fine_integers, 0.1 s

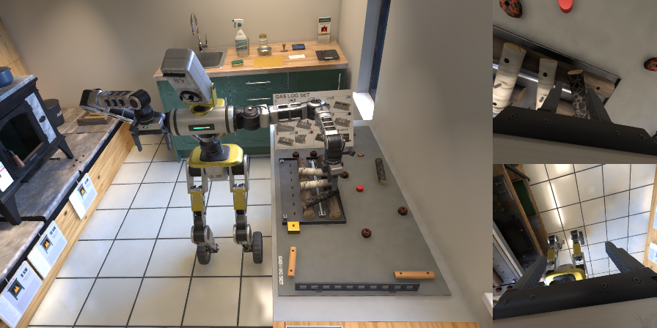R 303 -157 340, 0 0 -100, 0 -100 0, 110. L 312 558 117, 2 4 -100, 99 14 2, 45. Base. Camera 1377 326 1037, -80 -9 -60, -4 100 -9
30331,-15697,34023,-31411,-7,-14,11000,31170,55832,11651,-20460,-23662,-618,4482,0,0,0

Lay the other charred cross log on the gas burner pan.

30345,-15724,33976,-31411,1,-3,11000,28717,59485,11649,-23356,-20399,-837,4481,-20,0,0
